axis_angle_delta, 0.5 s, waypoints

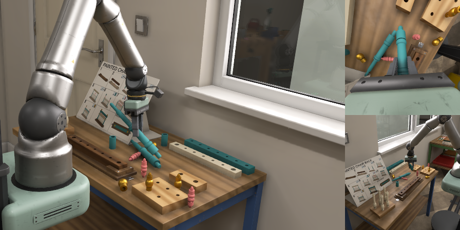R 472 129 136, -3 -14 -99, -89 -44 9, 24. Base. Camera -441 -921 657, 68 66 -31, 71 -70 7

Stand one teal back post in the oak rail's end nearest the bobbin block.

position: -4.2 0.3 5.1; rotation: 0.84 0.47 0.28 38.0; gripper: 0.0
base: 0.0 0.0 0.0
